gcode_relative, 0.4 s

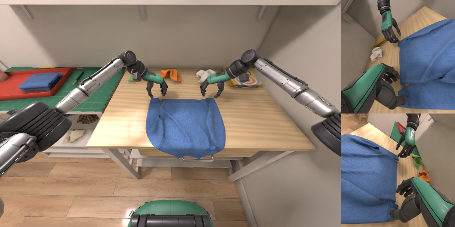R 636 -207 67, 1 0 -100, 34 94 0, 46, tips 15 16 124, 21 77 126, 4 78 126, -13 78 121, -28 80 109. L 640 70 64, 0 0 -100, -34 94 0, 47, tips 15 -16 124, 21 -77 126, 5 -78 125, -13 -79 122, -27 -80 109. Base. Head 0 38. Camera 168 0 454, 66 0 -75, 0 -100 0

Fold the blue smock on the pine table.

T1 G91 G1 X12.5 Y1.1 Z-15.8 A0.0 B0.0 C0.0 S46.2
T2 G91 G1 X5.7 Y-7.0 Z-13.9 A0.0 B0.0 C0.0 S47.0
T2 M100 (middle) -1.1 0.1 0.0
